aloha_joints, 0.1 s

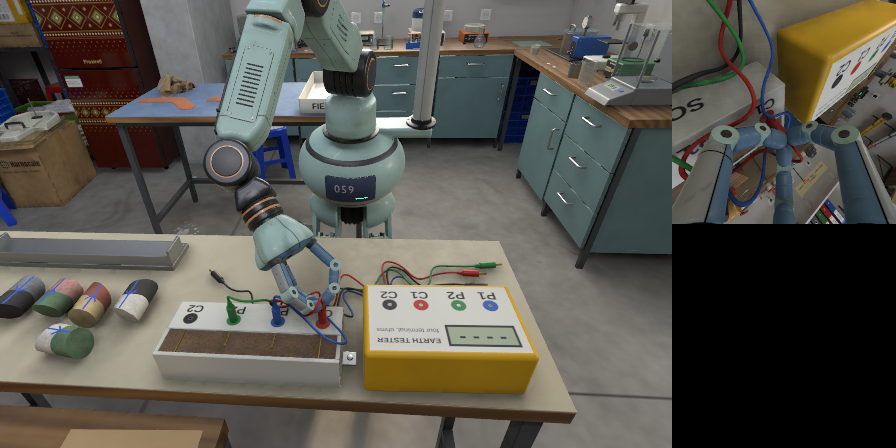R joints 17 42 88 75 46 -123, 646 -27 94, 50 55 -66, 43 51 75, 2, tips 0 -5 130, 8 6 134, -10 6 134. Torso joints 281. Base. Camera 1052 30 516, -83 -6 -56, -6 100 -3
[0.296, 0.738, 1.541, 1.304, 0.810, -2.141, 0.02, 0.000, -0.005, 0.130, 0.008, 0.006, 0.134, -0.010, 0.006, 0.134, 0.281, 0.000, 0.000, 0.000]

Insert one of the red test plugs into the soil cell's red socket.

[0.292, 0.764, 1.531, 1.314, 0.802, -2.155, 0.00, 0.000, -0.006, 0.131, 0.002, 0.001, 0.130, -0.004, 0.002, 0.130, 0.281, 0.000, 0.000, 0.000]
